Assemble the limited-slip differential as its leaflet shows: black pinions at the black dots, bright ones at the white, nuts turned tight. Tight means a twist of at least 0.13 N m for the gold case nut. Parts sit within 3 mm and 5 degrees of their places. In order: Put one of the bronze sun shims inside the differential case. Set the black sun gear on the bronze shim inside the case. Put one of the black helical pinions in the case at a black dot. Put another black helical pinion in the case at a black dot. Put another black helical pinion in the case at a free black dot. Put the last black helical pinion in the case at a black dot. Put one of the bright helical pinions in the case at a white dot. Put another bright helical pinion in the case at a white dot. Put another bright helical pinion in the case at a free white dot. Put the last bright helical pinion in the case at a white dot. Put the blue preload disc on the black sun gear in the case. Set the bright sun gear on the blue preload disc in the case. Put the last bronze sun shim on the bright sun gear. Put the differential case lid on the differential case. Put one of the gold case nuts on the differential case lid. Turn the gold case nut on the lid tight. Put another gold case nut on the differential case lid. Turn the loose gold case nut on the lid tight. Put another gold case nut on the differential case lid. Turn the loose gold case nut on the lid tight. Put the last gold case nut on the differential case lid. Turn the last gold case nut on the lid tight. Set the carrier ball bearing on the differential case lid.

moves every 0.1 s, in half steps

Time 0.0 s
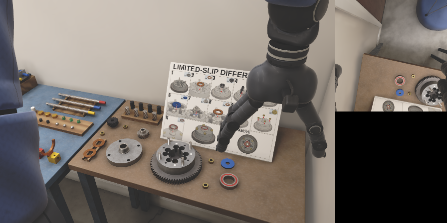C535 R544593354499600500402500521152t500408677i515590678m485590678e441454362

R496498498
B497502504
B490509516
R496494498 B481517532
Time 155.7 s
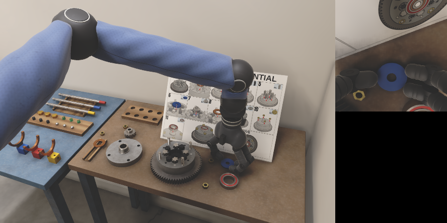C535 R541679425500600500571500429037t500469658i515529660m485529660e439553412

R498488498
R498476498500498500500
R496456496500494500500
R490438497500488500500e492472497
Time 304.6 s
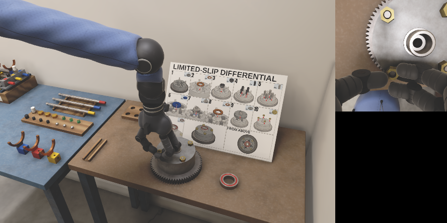C535 R482660419500600500585500447005t500484659i515516661m485507659e381533411

R494496501500582498500e511480495
R494496503500582500500
R496494502502566500500
R496494500502540500500
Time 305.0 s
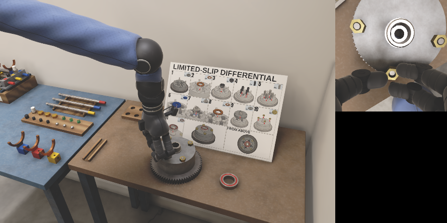C535 R482660420500600500546500411005t500484659i515516661m485507659e382528409

hold
hold
R498496498500500500500
hold
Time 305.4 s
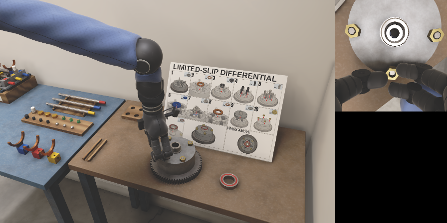C535 R482660420500600500539500408005t500484659i515516661m485507659e382527409

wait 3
Rt500501500i500497498
Rt500499500i500499500
Rt500498500i500502500m500502500
Rt500497500i500503500m500503500
Rt500496500i500504500m500505500
Rt500495500i500506500m500511501
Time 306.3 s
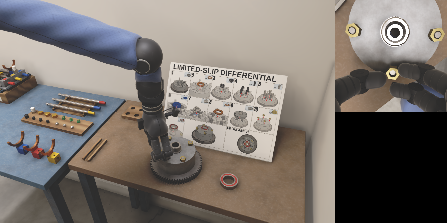C535 R481660420500600500539500408011t500481659i515519661m485509659e382527409

Rt500497500i500505499m500510501
Ri500501499m500508501
Ri500498499
Rm500502500
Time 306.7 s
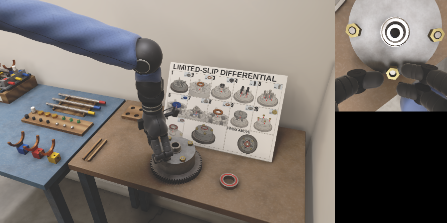C535 R481660420500600500539500408021t500478659i515523660m485519660e382527409

R495496492
R488494483
R496494478500500498500
R514494482
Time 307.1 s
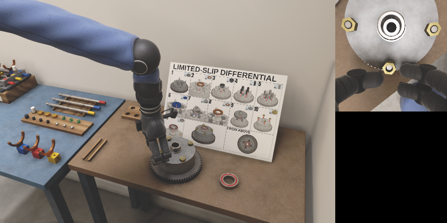C535 R481660418500600500539500408020t500478659i515521660m485520660e381527409

R527496493
R529498507
R518498518t500505498
R495498525t500506497
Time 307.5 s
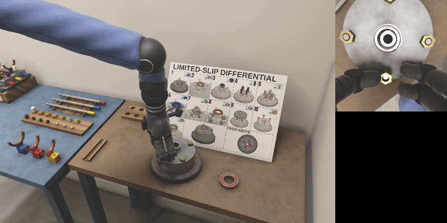C535 R485660420501600500539500408023t500475660i515521660m485520660e385527409

R470498521500500500500t500505498
R451496512t500502499
R461496492t500499500
R487498473i500495499e500498500
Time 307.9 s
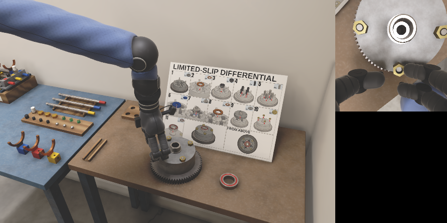C535 R479659421501600500539499408022t500479658i515527662m485520660e378527408

R516500466t500499501i500492498
R533498474
R535498490i500499499
R529496507t500501500i500501500
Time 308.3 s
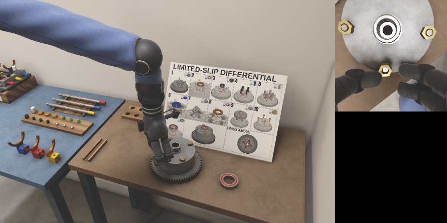C535 R483660418500600500540500408023t500474660i515519660m485520660e383527409

R516498516t500504498
R495498525t500505498
R470498521t500504498
R451496512
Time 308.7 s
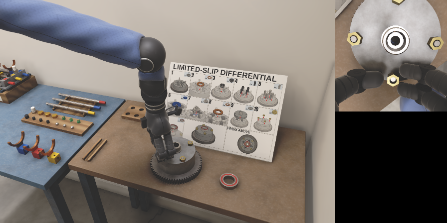C535 R484660422500600500539500408020t500478659i515520660m485520660e383528409

R461496490t500499500
R485498472
R516498468t500499501i500492498
R535498474e543502507
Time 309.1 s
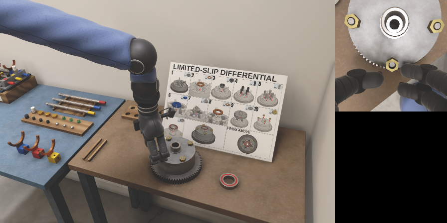C535 R479660419501600500539500408021t500478658i515522661m485520660e380528409

R535498490i500499499
R529496507
R514498517t500505498i500501500
R493498525
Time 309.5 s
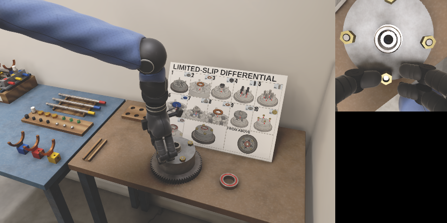C535 R485660420500600500540500408022t500476660i515520660m485520660e385527410

R470498521t500504498
R453496511t500501499
R461496490
R485498472t500499501
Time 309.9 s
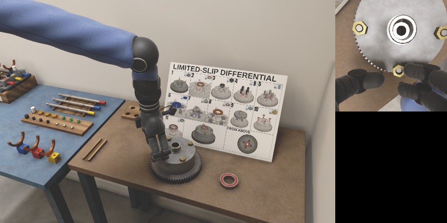C535 R479660421501600500539499408022t500479658i515527662m485520660e379527408

R514498466i500493498
R533498474i500495498e541502507
R535498490i500499499e543500507
R529496507
